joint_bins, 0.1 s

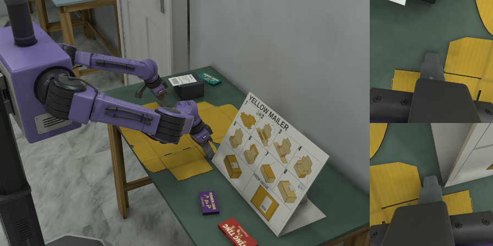R joints 68 34 80 81 -110 -81 93, 582 -215 18, 34 -26 -90, -15 -96 23, 0. L joints 46 31 118 73 -117 -73 53, 626 197 16, 37 -4 -93, -11 -99 0, 0. Torso joints 787. Base. Camera -231 -1333 1091, 44 70 -56, 84 -54 -1

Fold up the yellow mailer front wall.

126 129 129 135 126 123 135 0 125 135 128 136 128 128 130 0 128 128 128 128
